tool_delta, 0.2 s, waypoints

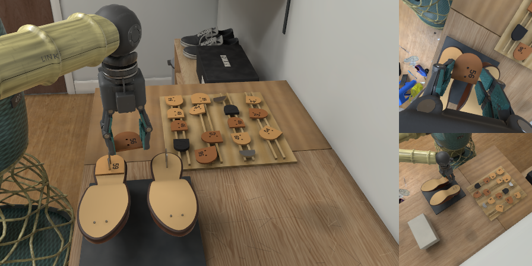R -134 480 652, 1 100 0, 95 -1 30, 56. Base. Camera 655, 2 58 82, 100 -3 0

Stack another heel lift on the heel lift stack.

R496473502501500515490 B500500500
